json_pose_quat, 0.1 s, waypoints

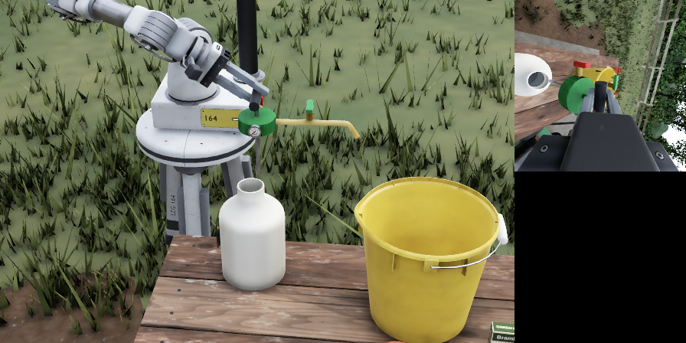R 436 242 1156, -8 80 -60, 1 60 80, 21. Camera 1863 455 1888, -83 -13 -54, -14 99 -3
{"arm": {"position": [0.436, 0.242, 1.156], "rotation": [0.037, 0.014, -0.893, -0.448], "gripper": 0.021}}

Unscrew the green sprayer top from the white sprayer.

{"arm": {"position": [0.439, 0.293, 1.206], "rotation": [0.051, -0.130, -0.875, -0.464], "gripper": 0.000}}
